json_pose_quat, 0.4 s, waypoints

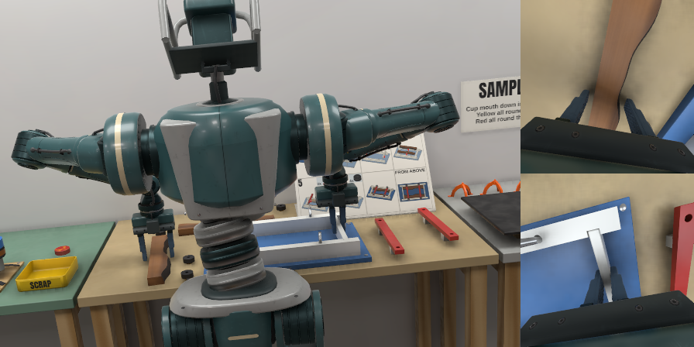R 315 -278 941, 0 0 -100, 0 -100 0, 13. L 315 226 919, 0 0 -100, 8 -100 0, 63. Base. Camera -1257 -45 1550, 96 -2 -26, -4 -99 -9
{"right": {"position": [0.315, -0.278, 0.941], "rotation": [0.002, 1.000, 0.000, -0.001], "gripper": 0.013}, "left": {"position": [0.315, 0.226, 0.919], "rotation": [0.000, -0.999, -0.042, 0.000], "gripper": 0.063}, "base": [0.000, 0.000, 0.000]}

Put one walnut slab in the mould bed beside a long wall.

{"right": {"position": [0.315, -0.278, 0.940], "rotation": [0.002, 1.000, 0.004, -0.006], "gripper": 0.040}, "left": {"gripper": 0.014}}
